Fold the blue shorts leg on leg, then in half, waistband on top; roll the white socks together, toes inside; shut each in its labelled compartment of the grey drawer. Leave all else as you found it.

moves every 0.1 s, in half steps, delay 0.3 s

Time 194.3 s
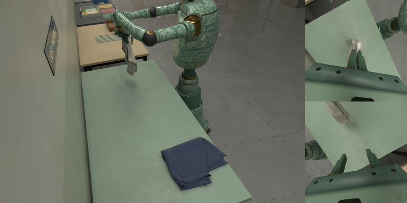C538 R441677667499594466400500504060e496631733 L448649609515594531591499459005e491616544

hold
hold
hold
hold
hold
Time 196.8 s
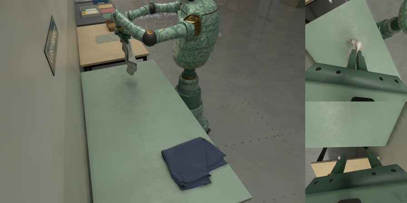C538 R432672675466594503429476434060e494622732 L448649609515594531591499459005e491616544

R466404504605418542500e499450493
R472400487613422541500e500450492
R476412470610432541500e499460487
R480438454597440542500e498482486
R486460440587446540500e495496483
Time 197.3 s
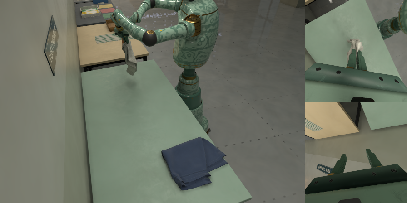C538 R422653679423559526494533406060e493609730 L448649609515594531591499459005e491616544

R497472430584450540500e494500481
R513482421584450540500e495502483
R527490416584452543500e496500487
R538496417583454544500e495498486 Le501500499
R551508419578456545500e496498487 Le501500499
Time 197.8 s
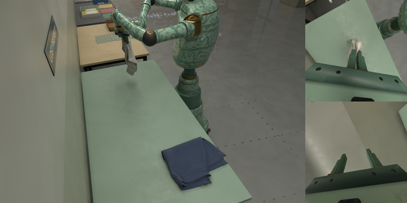C538 R418637664400501499501599483060e492603726 L448649609515594531591499459005e491616544

R559518422574458546500e497498484 Le501498499
R566530430571462546500e498500486
R570534440564462544500e499498487
R571540450557464543500e496494487
R567542461550468541500e496498490
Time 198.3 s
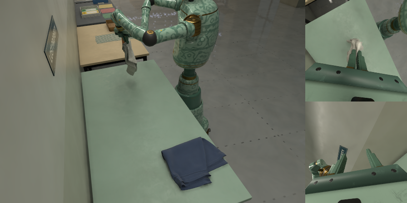C538 R429637643413479455459580543060e491603722 L448649609515594531591499459005e491616544

R562538471542470538500e496498493
R558536478535474533500e498496491
R549534483530478527500e497496494
R539528489522482521500e497500494
R527520494513486515500e499498496
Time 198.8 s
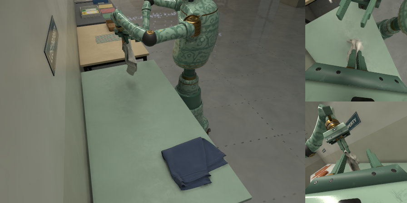C538 R447648631442482421420527553060e490602719 L448649609515594531591499459005e491616544

R516512497508492509500e497498497
R507504499e500498500
R503500500501500501500e500500503
hold
hold
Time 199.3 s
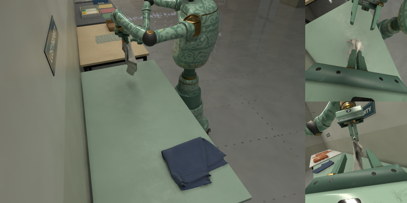C538 R457655628457489410410501543060e490602717 L448649609515594531591499459005e491616544

R495498486500500500509
R489498473500500500518
R485500465
R483500464
R483498464
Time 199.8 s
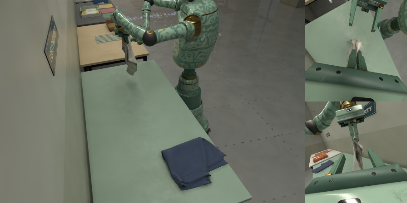C538 R456655626457489410410500543078e490602717 L448649609515594531591499459005e491616544

R483498464
R484500461
R482500462
R482500465501500499500
R485500465
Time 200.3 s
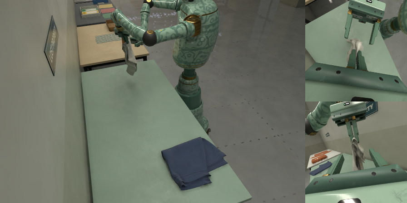C538 R451655615457489410410500543078e489604709 L448649609515594531591499459005e491616544

R486500467
R487500471
R492500483
hold
hold
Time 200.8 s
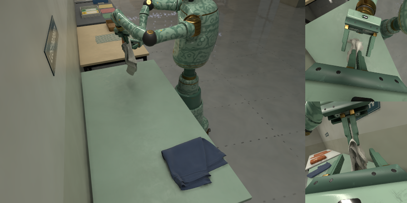C538 R446655605458489410410501543078e488607700 L448649609515594531591499459005e491616544

hold
R501498501500500500489
hold
hold
R503500500500500500489
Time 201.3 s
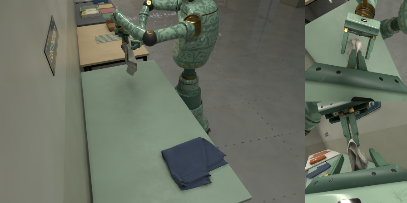C538 R446655604457489410410501543072e488608698 L448649609515594531591499459005e491616544

hold
hold
R500498500499500501489
hold
R500498500500500500500
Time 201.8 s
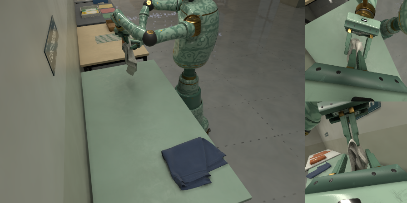C538 R446655604457490410410501543056e488607699 L448649609515594531591499459005e491616544

R503500500500500500488
R503500500
hold
hold
R500498500500500500490
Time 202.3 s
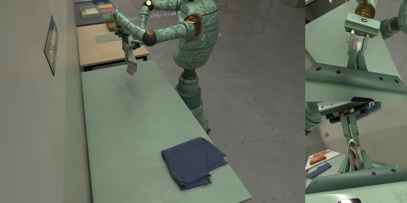C538 R446655604457489410410501543033e488608699 L448649609515594531591499459005e491616544

hold
R503498500500500500497
hold
hold
R500500500500500500490
hold
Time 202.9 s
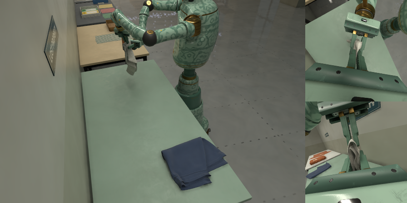C538 R446655604457489410410501543020e488608699 L448649609515594531591499459005e491616544

hold
R503498500500500500495
R503498500500500500495
hold
hold
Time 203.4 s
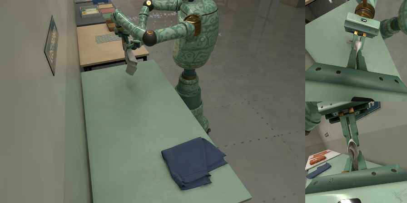C538 R446655604457489410410501543011e488608699 L448649609515594531591499459005e491616544

hold
hold
hold
hold
hold
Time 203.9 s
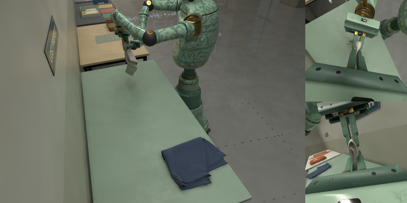C538 R446655604457489410410501543007e488608699 L448649609515594531591499459005e491616544

hold
hold
hold
hold
hold
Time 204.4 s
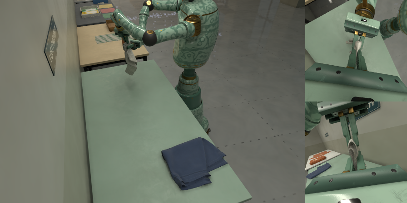C538 R446655604457489410410501543007e488608699 L448649609515594531591499459005e491616544

hold
hold
hold
hold
hold
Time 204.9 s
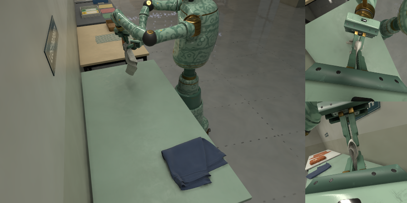C538 R446655604457489410410501543007e488608699 L448649609515594531591499459005e491616544

hold
hold
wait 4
L500500500500500500519
L500498500
L501496501500500500518
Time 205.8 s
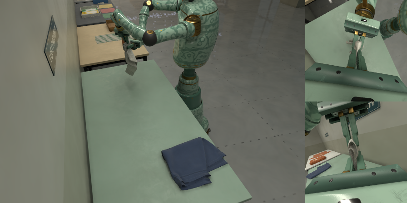C538 R446655604457489410410501543007e488608699 L448649609515594531591499459005e491616544

L501490499
L500482497500500500516
L499468496
L498456491501500501515
L495456486
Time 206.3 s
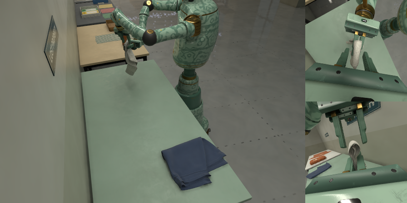C538 R446655604457489410410501543007e488608699 L448647609515594531591499459056e491615544

L494464484500500500515
L491470478
L489474475500500500512
L487478471
L487482471
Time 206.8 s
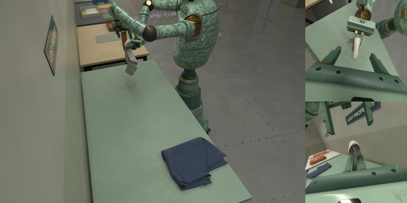C538 R446655604457489410410501543007e488608699 L446637605515594531591499459088e492609544

L491488481
hold
hold
hold
hold
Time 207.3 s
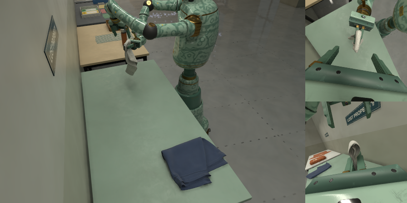C538 R446655604457489410410501543007e488608699 L443632599515594531591500459100e492605543

R501500499487496471500e500504506
R501498499473492441500
R501498501467492430500
R501500501465492429500
R501498501467492430500e500538533
R500498500467490433500 L501498499
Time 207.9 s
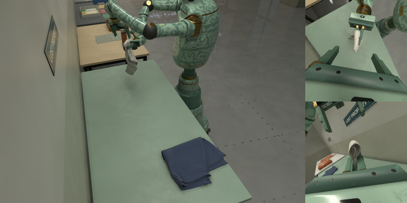C538 R446655604458490410411525539007e488609700 L443632599515594531591500459100e492605543

R501498501465490432500
R501498501467492430500
R503500500467492430500
R503500500467490430500
R500498500467490430500e504520513
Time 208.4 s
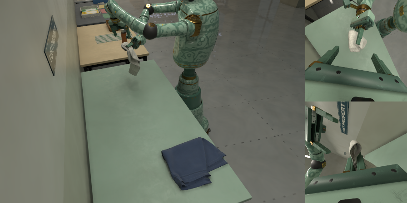C538 R446655604458489410448584514007e488618708 L443632599515594531591500459100e492605543

R500498500467492430500
R503498500467492430500
R501498501467492430500
R501498501465492432500e505522509
R501498499465492432500
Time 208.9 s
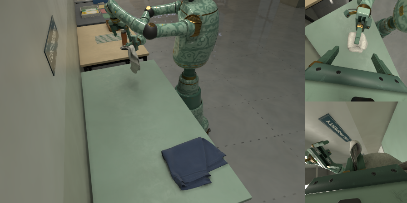C538 R446655604457489410512598482007e489625713 L443632599515594531591499459100e492605543

R501498499467490430500
R501498501467490430500
R501498501467492430500e507520507
R501500501467492430500
R500500500467492430500
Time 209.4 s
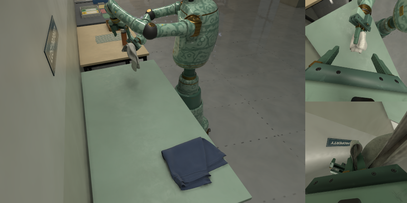C538 R446655604457489410570559459007e491632716 L443632599515594531591499459100e492605543

R500500500468492435500
R503498500481494461500
R503498500494498487500
hold
hold
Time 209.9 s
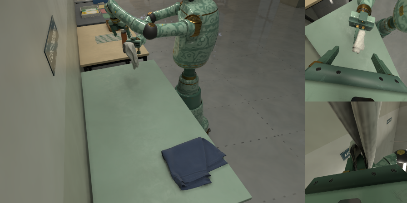C538 R446655604457489410590496457007e493638718 L443632599515594531591500459100e492605543

hold
hold
hold
hold
hold
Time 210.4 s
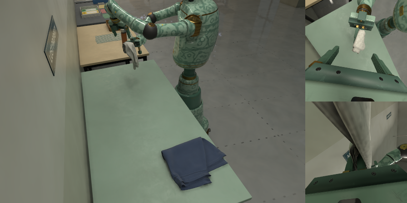C538 R446655604457489410590484459007e493639718 L443632599515594531591499459100e492605543

hold
hold
hold
hold
hold
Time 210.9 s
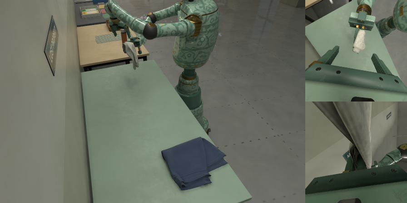C538 R446655604457489410590484459007e493639718 L443632599515594531591499459100e492605543

hold
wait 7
R500500500495498486500e499494501
R500500500493498471500
R503500500493498466500
R501500501493498466500
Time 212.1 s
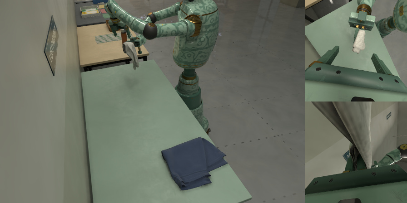C538 R446655604457489410590484459007e493639718 L443632599515594531591499459100e492605543

R500502500493498466500
R500502500492498464500
R501502501492500464500
R501502501493500466500
R500500500493500466500
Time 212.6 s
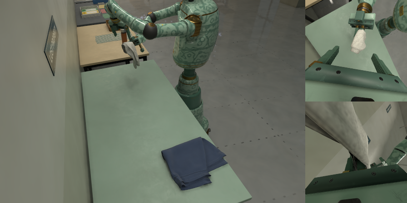C538 R446656604457496410581455463007e493638719 L443632599515594531591500459100e492605543

R501500499493502466500
R503502500493502466500
R501502501492502464500
R500500500483504454500
R500498500475504442500
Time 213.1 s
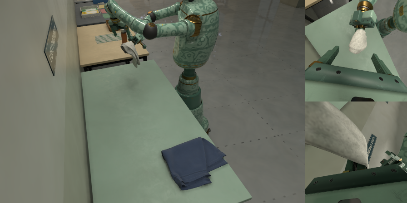C538 R446656604456504410561428467007e493636719 L443632599515594531591499459100e492605543

R501500501469504436500
R501498501469506436500
R500498500469506436500
R501500499469506436500
R501500499469506436500
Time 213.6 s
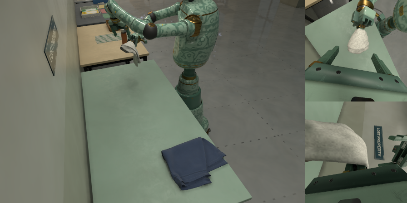C538 R446657604457508410518403482007e494639720 L443632599515594531591499459100e492605543

R503498500469506436500
R501498501469506436500
R500498500469506436500
R500498500469506436500
R503500500469504436500
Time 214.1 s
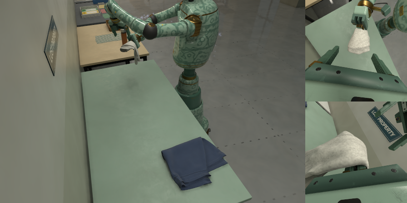C538 R446657604457508410463407509007e496644720 L443632599515594531591499459100e492605543

R503500500471504438500
R500498500471506438500
R500498500469506436500
R500498500472506439500e503504500
R501500501483504464500
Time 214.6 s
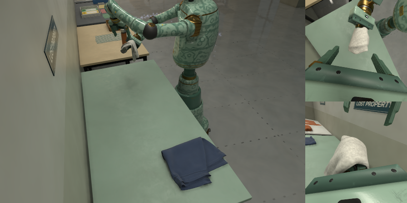C538 R446657604457509410416458535007e497648720 L443632599515594531591499459100e492605543

hold
R503500500499500499500
R501498499
hold
hold
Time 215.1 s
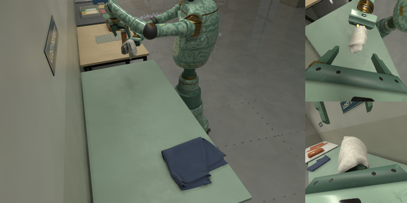C538 R446657604457509410410502543007e498649720 L443632599515594531591499459100e492605543

hold
hold
hold
hold
hold
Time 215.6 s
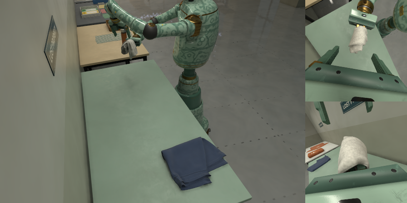C538 R446656604457509410410502543007e498649720 L443632599515594531591499459100e492605543

hold
hold
hold
hold
R501498501489502475500
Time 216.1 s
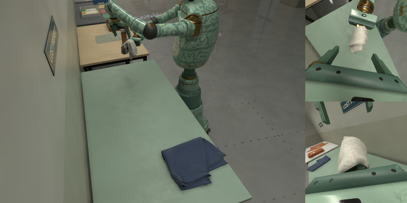C538 R446656604457509410410502543007e498649720 L443632599515594531591499459100e492605543

R501498501477504451500
R500500500473504443500
R501500499473506443500
R500498500473506443500
R501498501472506445500
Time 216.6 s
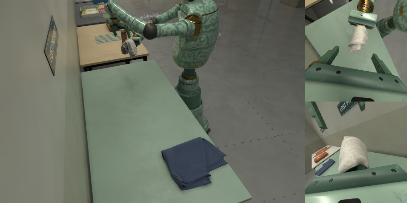C538 R446656604457509410413522544007e499650720 L443632599515594531591499459100e492605543

R501498501472506445500
R503500500473504443500
R501498499473504443500
R500498500473506443500e509514495
R500500500475506445500
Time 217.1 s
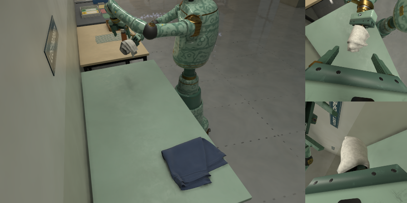C538 R446656604457508410442574535007e501655718 L443632599515594531591499459100e492605543

R501498499473506446500
R501498501472506445500
R501500501473506443500
R500500500473504443500
R500498500472504445500
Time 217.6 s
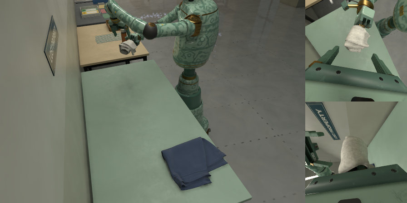C538 R446656604457508410492599513007e504659716 L443632599515594531591499459100e492605543

R500498500473506446500
R503500500475506445500
R503498500473506443500e516522482
R500498500473506443500
R500498500473506443500
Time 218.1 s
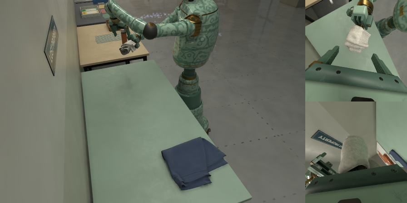C538 R445656604457508410544589487007e508666713 L443632599515594531591499459100e492605543

R500500500472506445500
R500500500472506445500
R501500501475506445500
R501498501475506445500
R500498500474504448500
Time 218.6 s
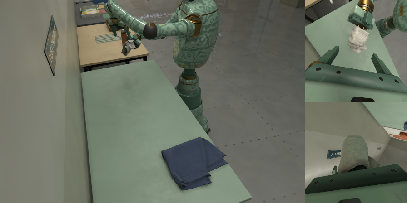C538 R446656604457508410581547465007e513672707 L443632599515594531591499459100e492605543

R501498499485502468500e514512479
R500500500495502488500
hold
hold
hold
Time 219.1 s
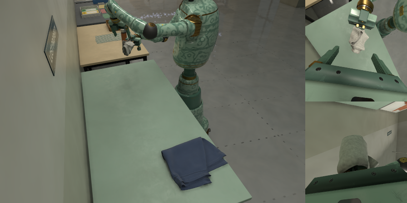C538 R446656604457509410590499457007e518676701 L443632599515594531591499459100e492605543

hold
hold
hold
hold
hold
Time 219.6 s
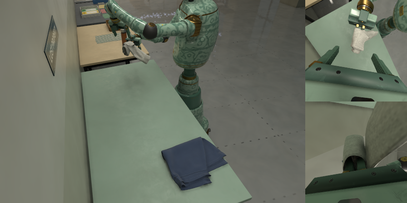C538 R446656604457509410590497456007e518677700 L443632599515594531591500459100e492605543

hold
hold
hold
hold
hold
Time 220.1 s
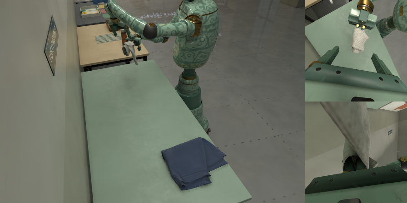C538 R446656604457509410590497456007e518677701 L443632599515594531591499459100e492605543

hold
hold
hold
hold
hold
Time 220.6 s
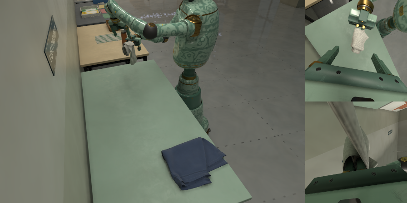C538 R446656604457509410590497456007e518677700 L443632599515594531591499459100e492605543

hold
hold
hold
hold
hold
